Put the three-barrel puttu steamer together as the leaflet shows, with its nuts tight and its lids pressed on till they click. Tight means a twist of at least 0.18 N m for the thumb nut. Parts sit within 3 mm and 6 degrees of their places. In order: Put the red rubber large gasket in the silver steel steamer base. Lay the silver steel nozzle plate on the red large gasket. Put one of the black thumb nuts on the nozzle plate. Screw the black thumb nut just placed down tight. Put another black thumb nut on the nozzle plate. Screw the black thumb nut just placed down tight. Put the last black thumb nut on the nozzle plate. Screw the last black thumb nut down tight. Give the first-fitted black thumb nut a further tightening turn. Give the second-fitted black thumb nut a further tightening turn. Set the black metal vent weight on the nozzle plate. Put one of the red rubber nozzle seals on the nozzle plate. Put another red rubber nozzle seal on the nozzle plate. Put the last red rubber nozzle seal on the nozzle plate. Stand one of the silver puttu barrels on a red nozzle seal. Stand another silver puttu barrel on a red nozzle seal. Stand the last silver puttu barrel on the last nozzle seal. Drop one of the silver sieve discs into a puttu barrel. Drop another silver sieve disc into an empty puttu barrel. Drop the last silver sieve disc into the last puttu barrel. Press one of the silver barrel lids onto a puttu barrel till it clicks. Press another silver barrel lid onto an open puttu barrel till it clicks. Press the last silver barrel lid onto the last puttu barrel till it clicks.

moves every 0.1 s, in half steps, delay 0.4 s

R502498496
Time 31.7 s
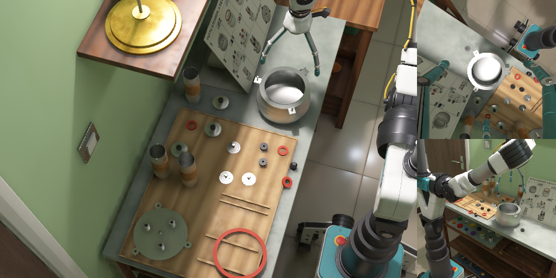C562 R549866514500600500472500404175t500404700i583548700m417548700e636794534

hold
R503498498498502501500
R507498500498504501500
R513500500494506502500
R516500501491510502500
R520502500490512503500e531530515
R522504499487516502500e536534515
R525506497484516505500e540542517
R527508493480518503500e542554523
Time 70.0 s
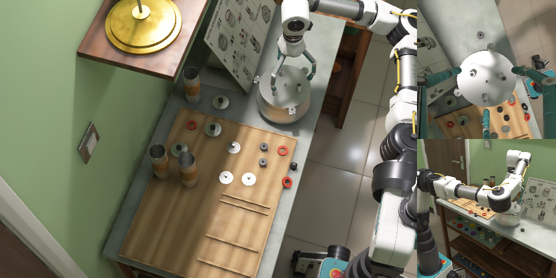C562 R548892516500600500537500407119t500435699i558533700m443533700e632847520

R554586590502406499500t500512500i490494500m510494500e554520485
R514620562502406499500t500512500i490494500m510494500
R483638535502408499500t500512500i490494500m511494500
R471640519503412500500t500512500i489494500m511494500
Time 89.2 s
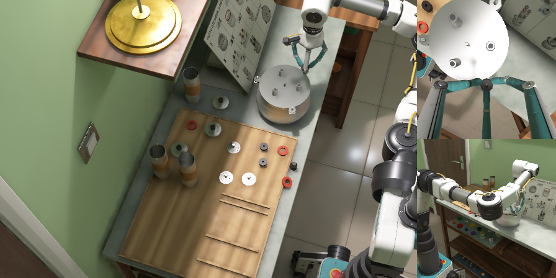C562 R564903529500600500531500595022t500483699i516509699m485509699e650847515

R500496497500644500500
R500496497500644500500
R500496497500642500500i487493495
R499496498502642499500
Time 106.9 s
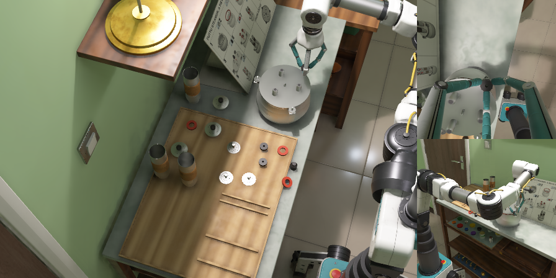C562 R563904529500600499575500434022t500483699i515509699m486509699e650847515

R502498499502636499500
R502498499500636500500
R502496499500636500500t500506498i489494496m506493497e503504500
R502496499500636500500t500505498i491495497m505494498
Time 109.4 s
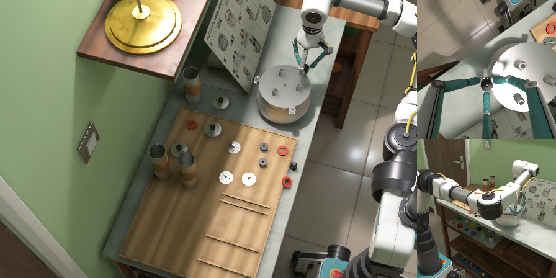C562 R563904529500600500401500486032t500478699i520511699m481512699e650847515

R466434441500412500500
R452450411500388500500t500499500
R440472392500376500500m499500500
R436488383500370500500
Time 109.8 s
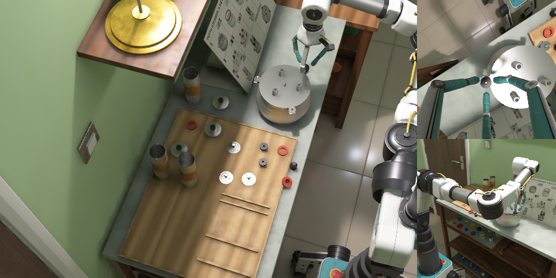C562 R563898528500600500402500479034t500476700i520512699m480512700e649847515

R436500383500370500500
R435508382500368500500e416506515
R436516383500368500500
R436520383500368500500
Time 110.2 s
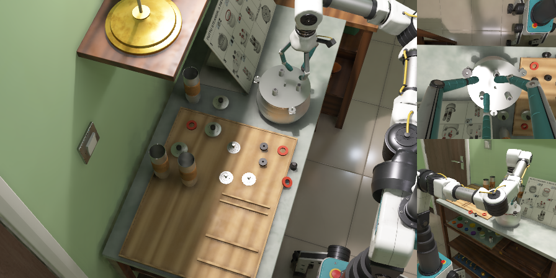C562 R555890515500600500433500426038t500475700i522513699m478512699e640847518

R438534386498370501500
R440546392498370501500
R446564400498370501500e424520494
R452580411498368501500e435524493
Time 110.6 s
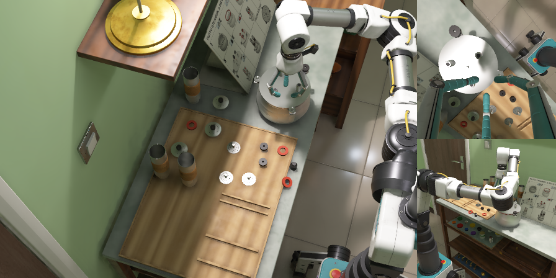C562 R543892496500600500503500400038t500475700i522513699m478512699e625849521

R463598430500370500500
R474606447498374501500
R485596466498396501500
R494574482498420501500
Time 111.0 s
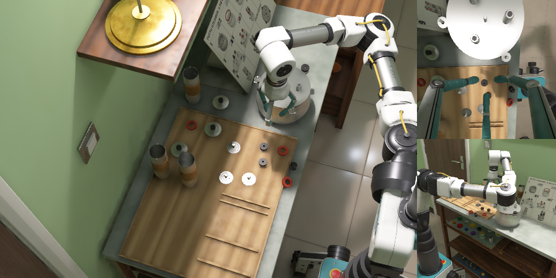C562 R533901478500600500571500429038t500475700i522513699m478512699e608852521

R498548491500446503500
R501528494501468502500
R500514497501484502500
hold
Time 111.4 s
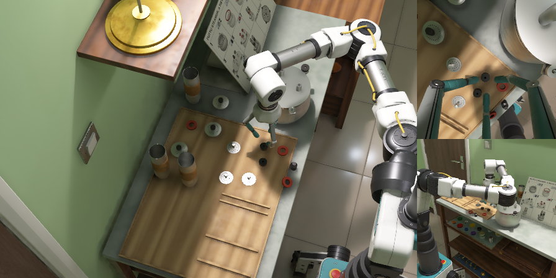C562 R529918470501600500599499490038t500475700i522513699m478512699e601857519

hold
hold
hold
R502510496
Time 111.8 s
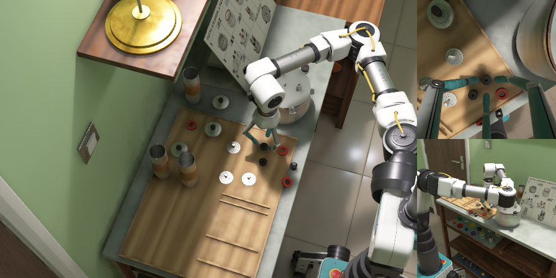C562 R528923470500600500600500509038t500475700i522513699m478512699e601859519

R500524497
R500534497
R500534497
R503528498
R503518498t500503500i498499500m502499500
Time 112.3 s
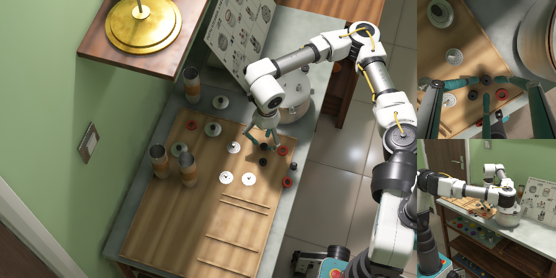C562 R528924470500600500600500509038t500475700i522513699m478512699e601859519

R500510497t500509500i494496500m507496500
R500504497t500512500i490494500m510494500
R500502497t500505500i491495500m509495500
Ri499500500m501500500
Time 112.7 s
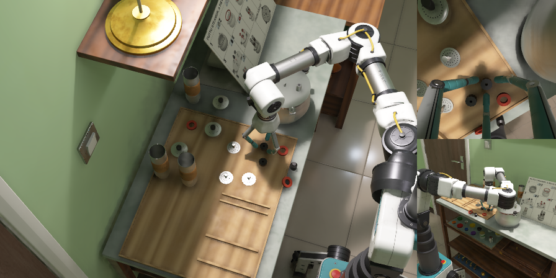C562 R528930470500600500600500509038t500475700i522513699m478512699e601861519

Rt500505498i495497498m506497497
Rt500510496i490495495m511494495
Rt500512496i486492495m515491494
hold
hold
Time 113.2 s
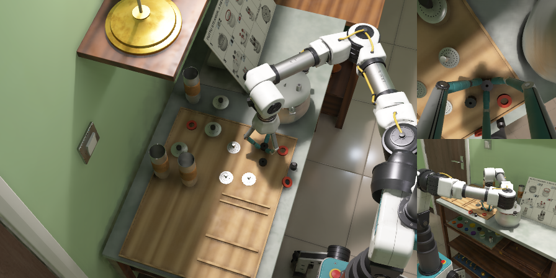C562 R528931470500600500600500509023t500483700i516509700m484509700e601862519

Ri487493496
R502500499
hold
hold
R502484499500492500500
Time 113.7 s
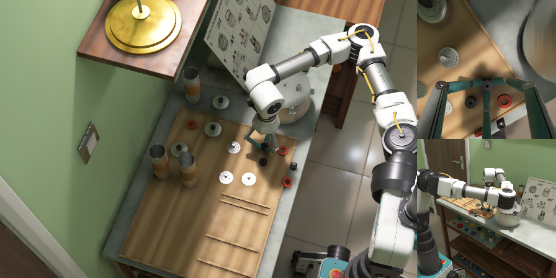C562 R528931470500600500600500509021t500485699i516508699m485509699e601862519

R504466499500478500500
R510444507500440500500
R521432515500402500500t500510497i486494495
R529426523500376500500e538468507
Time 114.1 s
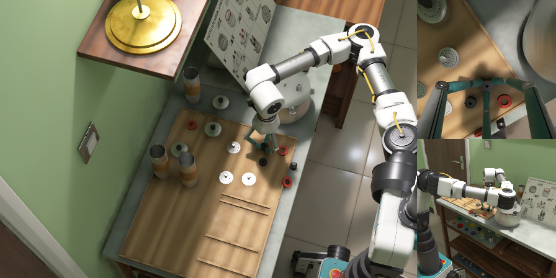C562 R528931470500600500600500509021t500485699i515508699m485509699e601862519

R535426527500364500500e549468509
R537428530500360500500e549470506
R537428530499358498500e549476506
R539430533499358498500e547478503
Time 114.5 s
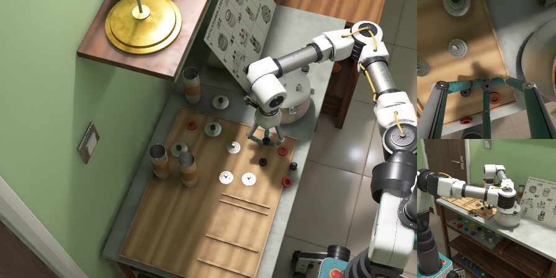C562 R530923472500600500590500544021t500485699i515509699m485509699e603859520

R539430533500358500500e548480501
R541432535500360500500e554482502
R542434533500360500500e553482501
R541434535502360499500
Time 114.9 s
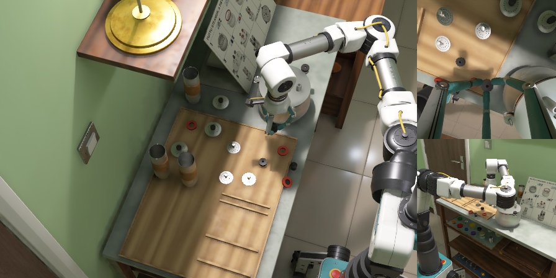C562 R536911477500600500531500595021t500485699i515509699m484509699e610854521

R542436533502360499500
R542444533502368499500
R540454530500384500500
R529474523500414500500
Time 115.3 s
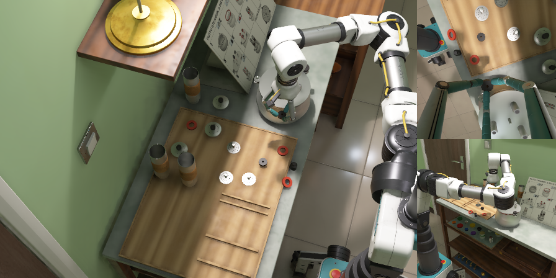C562 R543900483500600500453500588021t500485699i515509699m484509699e618851521

R518490514500444500500
R508500504502470499500
hold
hold
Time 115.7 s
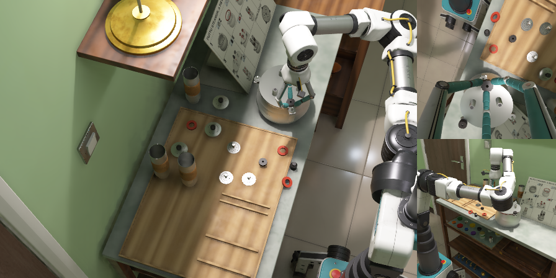C562 R549892489499600500406500534021t500485699i515509699m484509699e626849521

hold
hold
R503514498500488500500
R503532498500474500500
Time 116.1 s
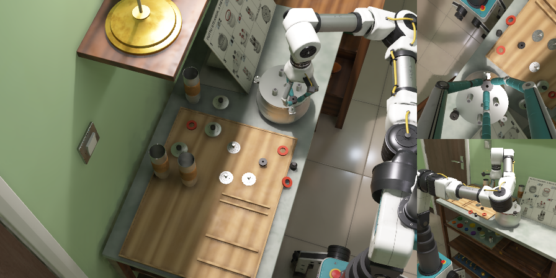C562 R551891490500600500401500516021t500485699i515509699m484509699e628849520

R505544496501466502500
R503544498500468503500
R503536498500478503500
R503528498
R502520496
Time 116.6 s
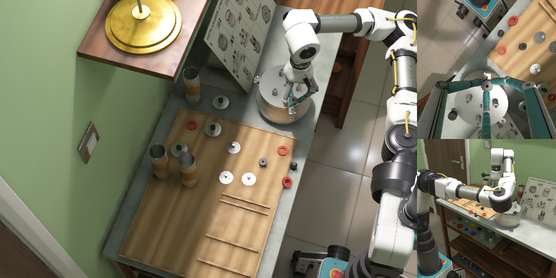C562 R551894490500600500401500510021t500485699i515509699m484509699e629849520

R502514496
R500508497t500509497
hold
hold
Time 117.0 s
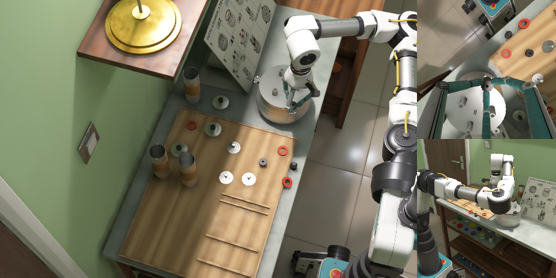C562 R551901490499600500400499496021t500485699i515509699m484509699e633849520

R500500497500546500500
R500500497500590500500
R501500494500628500500
R499500496500640500500
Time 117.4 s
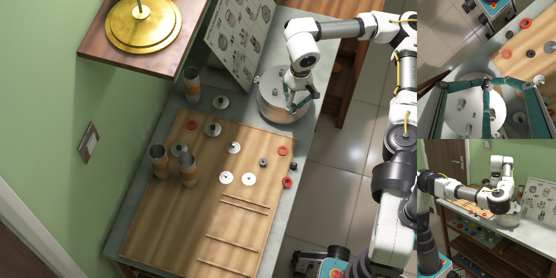C562 R551902490499600500400499495021t500485699i515509699m484509699e633850520

R499500496502644499500
R499500496502644499500
R498500497500644500500t500508498i485495495
R498500497500644500500
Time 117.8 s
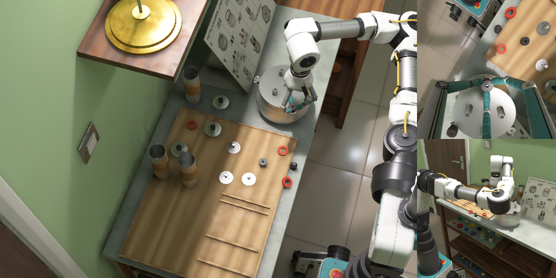C562 R551903490499600500406499533021t500485699i516508699m485509699e633850520

R499500498500644500500
R499500498500646500500
R499500498500646500500
R499500498500646500500
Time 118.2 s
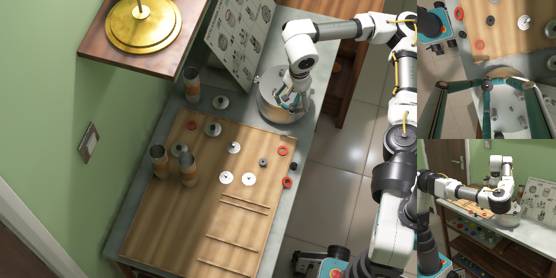C562 R551903490500600502459499591021t500485699i515508699m485509699e631850520

R500500500500644500500
R500500500500644500500e506494501
R500500500502644499500
R500500500502644499500
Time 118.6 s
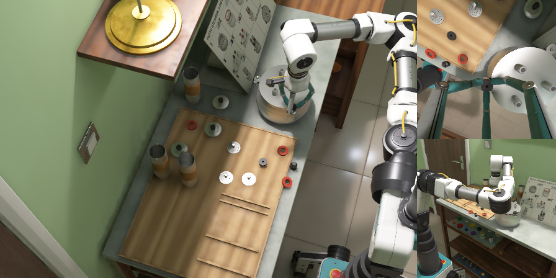C562 R550903490501600501539499592021t500484699i515508699m485509699e630851520

R503500500500644500500
R503500500500644500500
R503500500500644500500
R503500500500644500500
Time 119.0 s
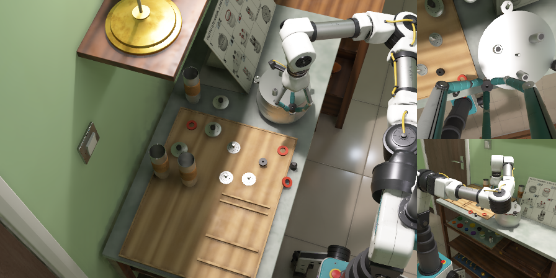C562 R550903490501600500594499534021t500485699i515508699m485509699e630850520

R503500500500644500500
R504498499500644500500
R503500498500644500500
R503500498500644500500
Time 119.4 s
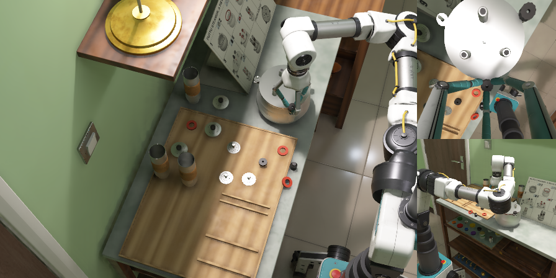C562 R550903491501600499589498454021t500484699i515508699m484509699e631850520

R503500498500644500500
R503498498500644500500
R502500496499644498500i486496495
R502500496499638498500t500506499i489497497m511493496
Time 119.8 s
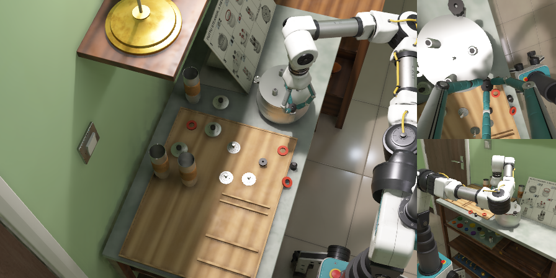C562 R551903491499600498517498402021t500485699i515509699m485509699e633850520

R502500496500606500500t500502500i496499499m504497499
R502498496500562500500t500499500i501500500m499500500
R500500497500490500500t500499500i501501500m499501500
R502500499502426499500t500498500i501501500m498501500
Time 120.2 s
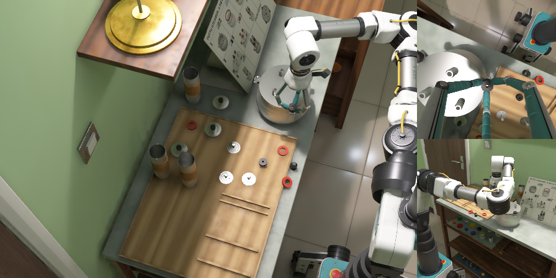C562 R551903491498600499448498415021t500485699i515509699m485509699e634849519

R499498498503382500500t500497500i501501500m498501500
R499498498503364500500t500494500i504502500m497502500
R499496498503360500500
R499498498503358500500
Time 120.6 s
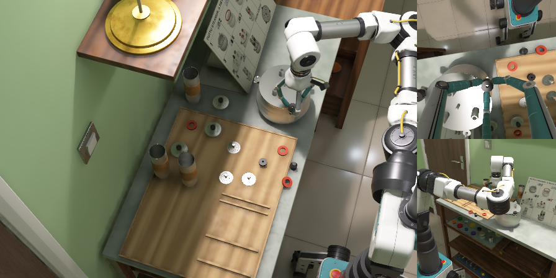C562 R551903491498600499417498444024t500483699i517509699m483510700e634849519

R499496498503358500500t500499500
R499498496502358499500
R499498496502358499500
R499498496500358500500
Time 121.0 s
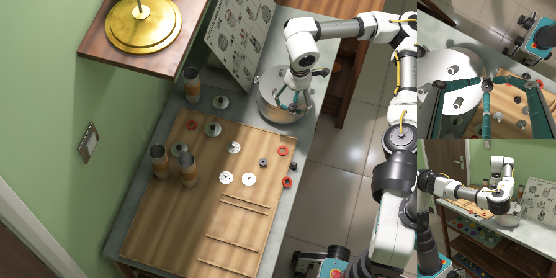C562 R551903491499600500473499404033t500478699i520511699m480512700e633850520

R499496496500358500500
R499496496500358500500
R501498494501358502500
R499498496501358502500e506494501
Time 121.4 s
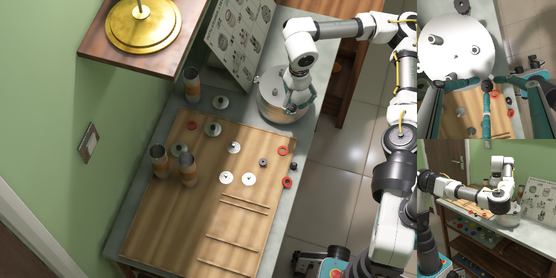C562 R551903491499600500552500415034t500477699i521512699m480512700e632850520

R501498494501358502500
R501496494502358499500
R502500493502358499500
R502498496500358500500
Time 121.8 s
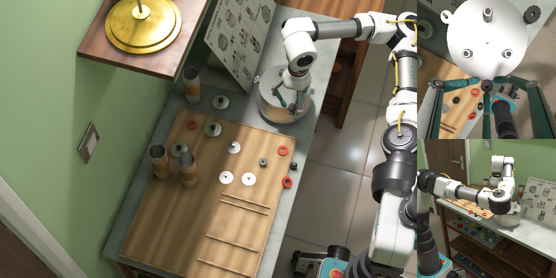C562 R550903491500600499598500479034t500477699i521512699m480512700e631851520

R504498495500358500500
R504496495500358500500
R502496496500358500500
R502498496500358500500
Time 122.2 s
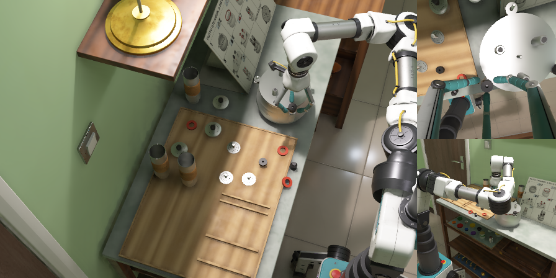C562 R550903490500600500582500557034t500477699i521512699m480512700e631851520

R503498498500358500500
R503498498500358500500
R503496498500358500500
R503496498500358500500
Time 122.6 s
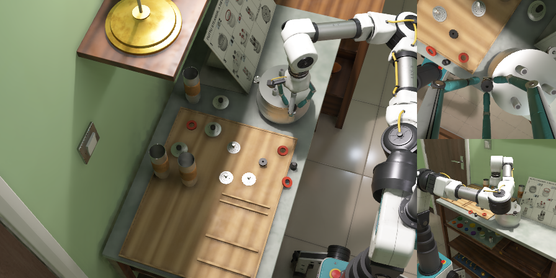C562 R551903490500600500515500599034t500477699i521512699m480512700e631851520

R504498499500358500500
R503498500500364500500t500502500i499499500m502498500
R502498499500392500500t500508500i494497500m507495500
R500496497500428500500t500511500i491495500m509494500
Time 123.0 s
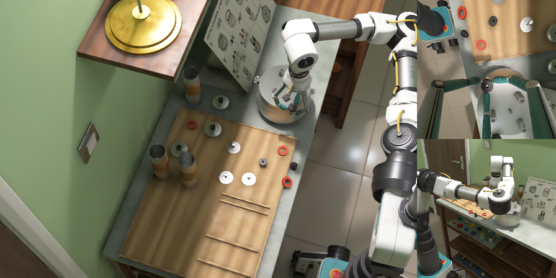C562 R551903490500600500430500572034t500477699i521512699m480512700e632850520

R500496497500464500500t500505500i491495500m505498500
Ri499499500m503499499
Rt500505498i495496498m509497497
Rt500510496i490493495m514494494
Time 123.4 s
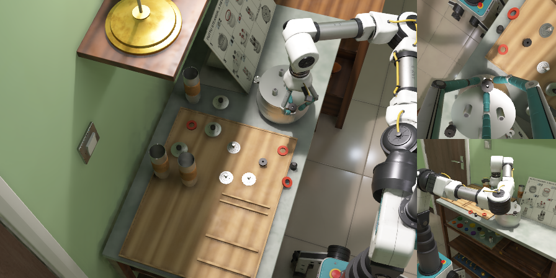C562 R551903490500600500401500513029t500480699i519511699m482510700e632850520

Rm514494495
Ri489493495m514494495
R502496496500524500500
R501496494500568500500m514494495
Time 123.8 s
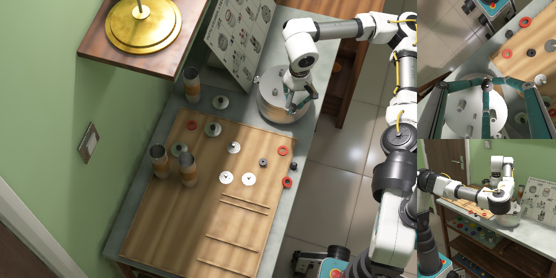C562 R551903490500600500400500498022t500484700i516510700m484508700e632850520

R501496494500608500500t500509497i488492496
R500496493500632500500i487494495m514492495
R498496494500638500500t500507498i488496497m511492496
R498496494500642500500i488498497m510492496
R498496497500642500500t500508498i487497497m511491496
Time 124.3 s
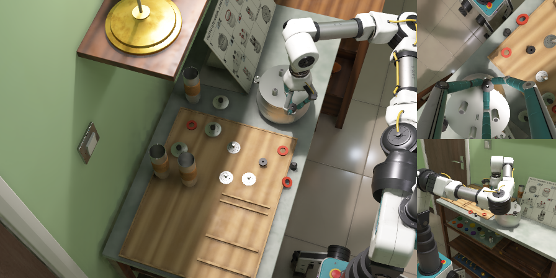C562 R551903490500600500401500510021t500485699i517508699m485509699e632850520

R498498497500642500500t500509497i486496495m513490495
R498498497500642500500t500510497i486495495m514490495
R499498498500642500500
R499496498500642500500t500507498i491498497m510494496
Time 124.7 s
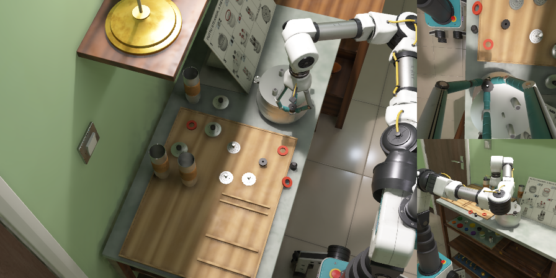C562 R551903490500600500444500583021t500484699i516508699m485509699e632851520

R499496498500642500500t500508498i489498497m512493496
R500496500500644500500t500507498i490498497m510493496
R500498500500644500500i489498497m511492496
R500498500502644499500i490498497m510493496
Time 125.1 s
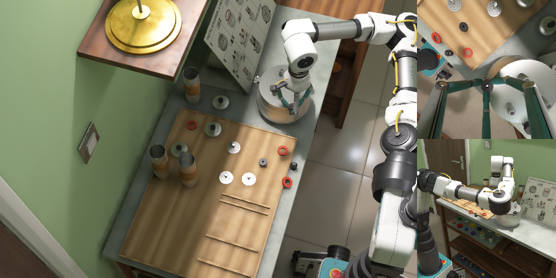C562 R551903490500600500511500599021t500484699i516508699m485508700e631851520

R500498500502642499500t500508498i489497497m512493496
R502498499502642499500t500509497i488496496m514492495
R503496500500642500500t500510496i486495495m515491494
R503496500500642500500t500510497
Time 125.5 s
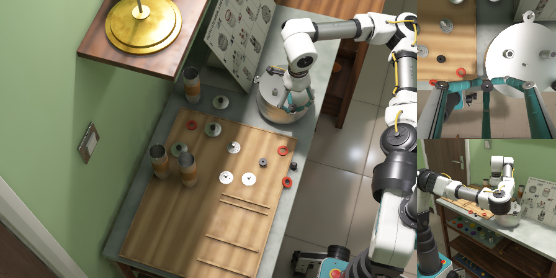C562 R550903490500600499580501559021t500484699i516509699m484508700e631851520

R504496499500642500500
R504496499500642500500i487495496
R504496499500642500500
R503496498500642500500
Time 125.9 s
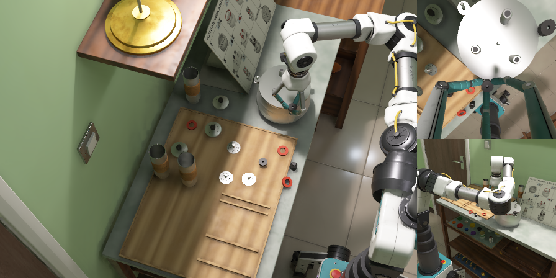C562 R550903490500600500598500482021t500484699i515509699m484508700e631851520

R505498496502642499500
R505498496502642499500
R504496495500644500500
R504496495500644500500
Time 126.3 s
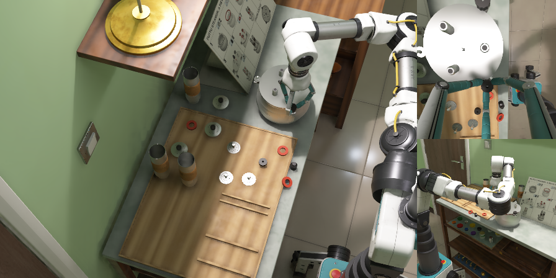C562 R550903491500600500554500416021t500485699i515509699m484508700e632851520

R504496495500642500500
R502496496500622500500t500505499i493497498m508496498
R502496496500588500500t500499500i500499500m501500500
R502496496500526500500i501500500m499500500
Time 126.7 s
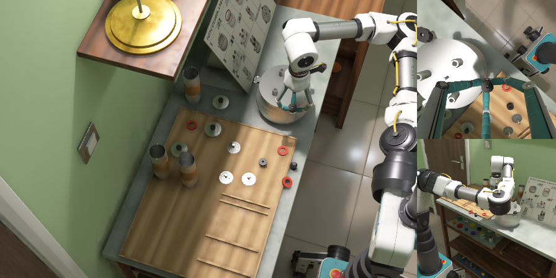C562 R551903491500600500476500403021t500485699i515509699m484508700e632851520

R500498497500456500500t500498500i501501500m498500500
R499498498500400500500t500498500i501502500m498500500
R499498498500370500500t500497500i502502500m498501500
R499498498500360500500t500495500i503502500m497502500
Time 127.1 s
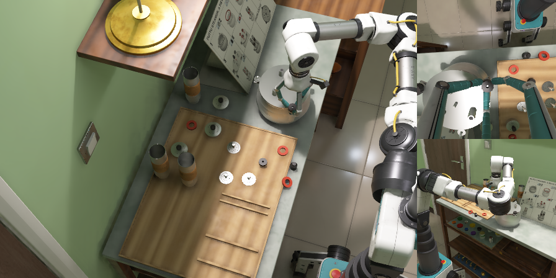C562 R551903491500600500416500446023t500484699i517509699m484510700e632851520

R499498498500358500500t500495500m498502499
R499496498500358500500
R499496498500358500500
R499496496500358500500
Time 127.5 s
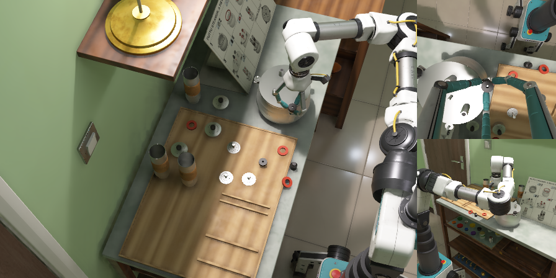C562 R551903491500600500446500416027t500481699i518511699m481510700e632851520

R499498496500358500500
R499498496500358500500
R499498496501358502500e508488501
R499498496501358502500
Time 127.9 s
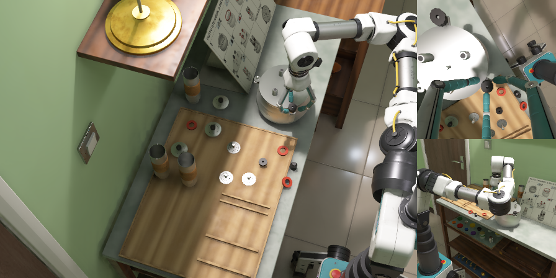C562 R551903491500600500524500403034t500476699i520512699m479512699e632852520

R501496494501358502500
R501498494500358500500
R501498494500358500500
R501498494500358500500
